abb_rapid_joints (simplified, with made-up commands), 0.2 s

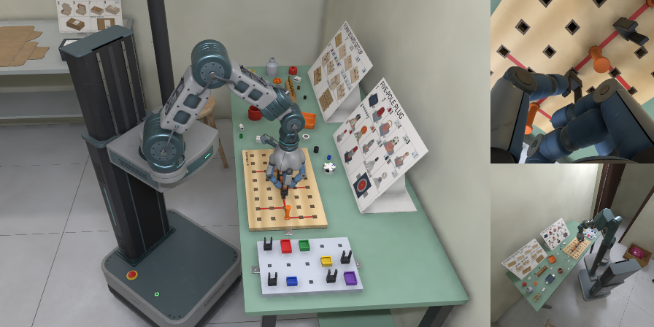R joints 36 -82 25 112 0 43 4, 452 161 85, 0 0 -100, 76 65 0, 21, tips 0 -19 157, -15 0 129, 0 20 158, 23 0 97. Torso joints 580. Base. Camera 934 -705 1042, -45 60 -66, 80 60 1
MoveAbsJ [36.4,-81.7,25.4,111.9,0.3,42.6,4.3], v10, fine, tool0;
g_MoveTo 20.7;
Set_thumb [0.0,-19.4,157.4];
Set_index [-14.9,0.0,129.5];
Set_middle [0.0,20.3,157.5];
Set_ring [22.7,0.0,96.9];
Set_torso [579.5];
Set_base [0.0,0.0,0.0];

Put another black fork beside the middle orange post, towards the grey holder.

MoveAbsJ [36.3,-81.8,25.9,112.1,0.3,41.9,4.4], v30, fine, tool0;
g_MoveTo 5.7;
Set_thumb [0.0,-16.8,156.4];
Set_index [-17.2,0.0,127.0];
Set_middle [0.0,15.6,155.7];
Set_ring [23.4,0.0,99.0];
Set_base [0.1,0.0,0.0];
